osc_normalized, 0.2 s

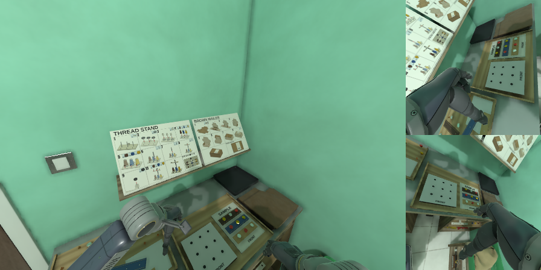R 342 -257 232, 0 0 -100, 100 0 0, 96, tips 15 -12 123, 21 106 124, 4 106 125, -13 107 122, -28 104 102. L 473 59 271, 0 0 -100, -94 34 0, 79, tips 15 12 123, 17 -105 124, 5 -59 109, -12 -67 116, -26 -78 109. Base. Camera 126 -10 761, 94 -10 -34, -10 -99 0

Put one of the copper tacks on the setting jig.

[0.000, 0.000, 0.000, 0.000, 0.000, 0.000, -1.00, 0.000, 0.000, 0.000, 0.000, 0.000, 0.000, 0.000, 0.000, 0.000, 0.000, 0.000, 0.000, 0.000, 0.000, 0.000, 0.000, 0.000, 0.000, 0.000, 0.000, 0.000, -0.49, 0.000, 0.000, 0.000, 0.000, 0.000, 0.000, 0.004, 0.020, -0.075, 0.007, 0.045, -0.156, 0.012, 0.105, -0.208, 0.002, 0.000, 0.000]
